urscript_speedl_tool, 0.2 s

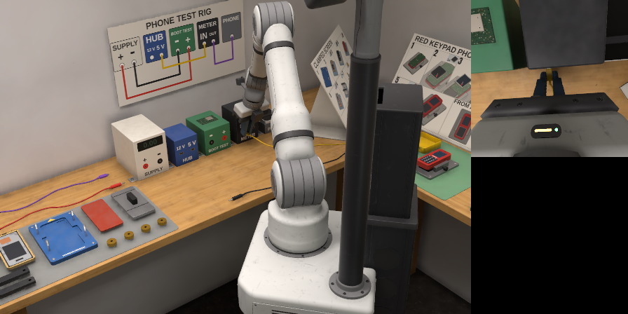R -4 922 1773, -19 94 27, 82 0 57, 11. Base. Camera 976, -2 50 87, 100 4 0

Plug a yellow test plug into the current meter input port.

speedl(in_tool([0.003, -0.002, 0.001, 0.00, 0.00, 0.00]), a=5)
rq_move(255)
set_base([0.000, 0.000, 0.00])
